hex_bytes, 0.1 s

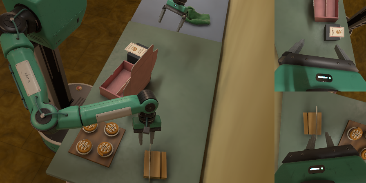R 81 974 483, 4 94 -33, -99 0 -12, 35. L 210 860 1122, -33 86 -39, -77 0 64, 110. Base. Camera 1113, 4 79 61, 100 -4 0

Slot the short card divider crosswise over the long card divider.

8407A38507CC8048A3AF8800800800800800800000800800800
